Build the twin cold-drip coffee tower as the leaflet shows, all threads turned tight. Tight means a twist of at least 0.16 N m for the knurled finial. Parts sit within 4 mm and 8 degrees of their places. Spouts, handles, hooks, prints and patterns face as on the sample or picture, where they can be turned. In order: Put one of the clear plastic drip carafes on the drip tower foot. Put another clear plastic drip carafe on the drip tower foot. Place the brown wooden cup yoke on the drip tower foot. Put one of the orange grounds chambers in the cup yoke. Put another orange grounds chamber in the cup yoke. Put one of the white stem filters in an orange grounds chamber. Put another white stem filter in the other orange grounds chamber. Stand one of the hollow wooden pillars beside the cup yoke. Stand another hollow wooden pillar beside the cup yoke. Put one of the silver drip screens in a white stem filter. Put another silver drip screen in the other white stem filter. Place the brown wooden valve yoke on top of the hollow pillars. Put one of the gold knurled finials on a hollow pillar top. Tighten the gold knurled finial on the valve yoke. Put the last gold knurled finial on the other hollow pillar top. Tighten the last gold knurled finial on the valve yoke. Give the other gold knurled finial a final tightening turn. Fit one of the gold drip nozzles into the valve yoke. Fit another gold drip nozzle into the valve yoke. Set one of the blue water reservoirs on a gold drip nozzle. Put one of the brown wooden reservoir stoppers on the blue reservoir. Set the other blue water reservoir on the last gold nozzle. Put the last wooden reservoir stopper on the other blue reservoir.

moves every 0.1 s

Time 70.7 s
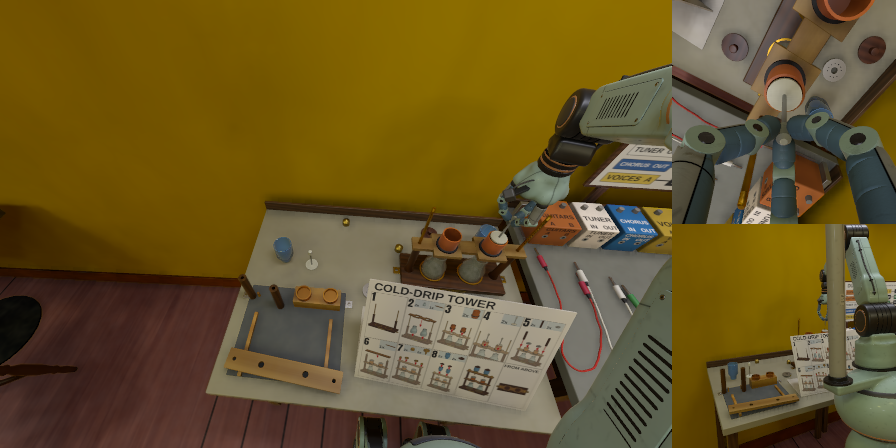C552 R605622349501600499510500599006t500489646i510505646m491505646e572521277 E506552

R500514500
R500521500t500511494i486491491
R500527500
R500525500
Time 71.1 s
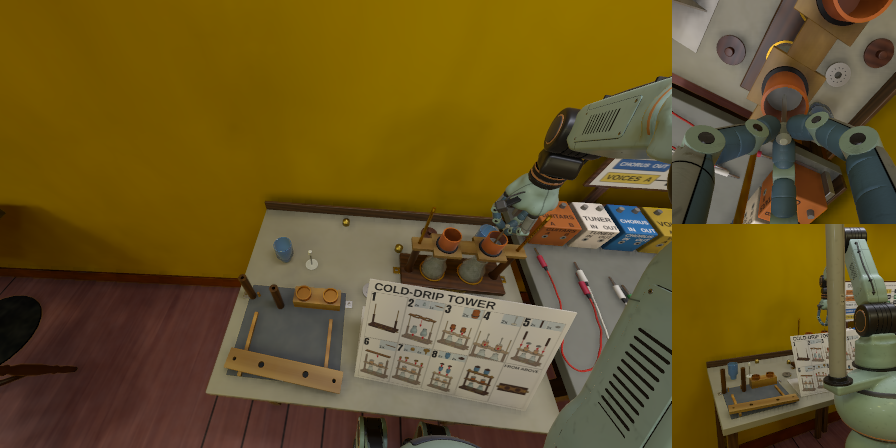C552 R605631349501600499510501599006t500488646i510505646m491505646e574524280 E506552

R500518500
R500511500
R500507500
R500504500
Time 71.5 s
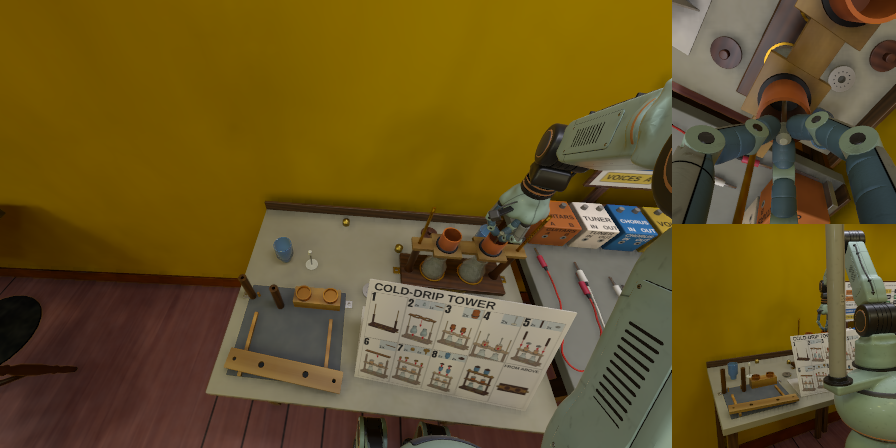C552 R605636349501600499510500599006t500488646i510505646m491505646e575526283 E506552

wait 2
Rt500506497i493496496m508496495
Rt500500499i499500500m501500500
Rt500498500i502501500m498501500
Rt500496500i504502500m497502500
